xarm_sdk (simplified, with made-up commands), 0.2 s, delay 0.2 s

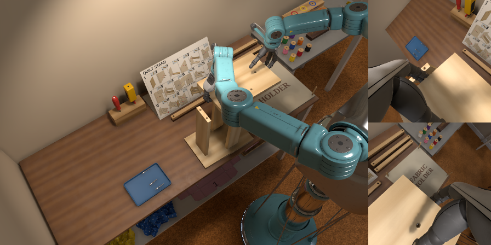R 513 -109 1265, 7 53 -85, -12 -84 -53, 96, tips 15 -12 123, 21 105 124, 4 106 125. L 543 107 1268, -6 -52 -85, -11 -84 53, 96, tips 15 12 123, 21 -108 123, 3 -107 125. Base. Camera -8 743 2397, 40 -32 -86, -65 -76 -2
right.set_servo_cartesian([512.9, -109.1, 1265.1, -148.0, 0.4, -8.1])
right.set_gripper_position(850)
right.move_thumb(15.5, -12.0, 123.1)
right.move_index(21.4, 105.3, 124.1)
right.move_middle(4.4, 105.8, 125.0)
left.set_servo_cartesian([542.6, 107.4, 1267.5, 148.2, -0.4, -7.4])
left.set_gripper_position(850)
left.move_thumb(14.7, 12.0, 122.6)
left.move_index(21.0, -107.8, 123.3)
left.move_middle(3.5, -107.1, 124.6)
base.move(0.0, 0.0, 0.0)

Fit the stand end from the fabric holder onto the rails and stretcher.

right.set_servo_cartesian([512.9, -92.7, 1268.3, -145.2, 0.2, -7.7])
right.set_gripper_position(776)
right.move_thumb(15.2, -11.7, 123.6)
right.move_index(20.6, 87.5, 127.8)
right.move_middle(4.5, 81.2, 125.5)
left.set_servo_cartesian([539.0, 89.9, 1269.3, 145.5, -0.5, -7.7])
left.set_gripper_position(794)
left.move_thumb(14.8, 12.1, 122.6)
left.move_index(21.0, -108.9, 122.3)
left.move_middle(4.4, -70.6, 122.8)
base.move(1.0, 18.7, -0.1)
